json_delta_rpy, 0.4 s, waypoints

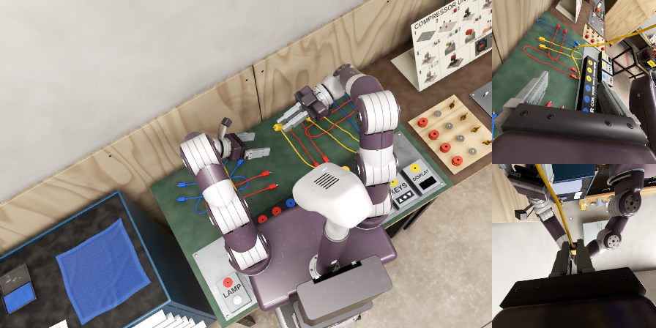R 337 -40 449, -19 96 -22, -98 -21 -5, 15. L 410 33 237, 0 -86 -51, -90 -23 38, 94. Base. Camera -226 148 1554, 40 -3 -91, -34 -93 -12

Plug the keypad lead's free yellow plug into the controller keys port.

{"right": {"position": {"x": 43.2, "y": -5.1, "z": 86.6}, "rotation": {"roll": 11.0, "pitch": 4.9, "yaw": -10.8}, "grip": 0.00}, "left": {"position": {"x": -21.0, "y": 32.5, "z": 31.2}, "rotation": {"roll": -16.1, "pitch": -23.2, "yaw": -6.1}}}
